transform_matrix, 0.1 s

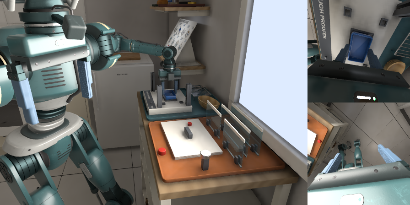R 356 -217 342, 0 0 -100, 0 -100 0, 110. L 193 559 69, 0 0 -100, 79 62 0, 55. Base. Camera 683 -456 501, -46 79 -40, 87 49 -2
right matrix: 1.000 0.000 0.000 0.356 0.000 -1.000 0.000 -0.217 0.000 0.000 -1.000 0.342; gripper: 0.110
left matrix: -0.617 0.787 0.003 0.193 0.787 0.617 0.001 0.559 -0.001 0.003 -1.000 0.069; gripper: 0.055
base: 0.000 0.000 0.000

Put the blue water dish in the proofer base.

left matrix: -0.617 0.787 0.003 0.192 0.787 0.617 0.001 0.559 -0.001 0.004 -1.000 0.063; gripper: 0.051
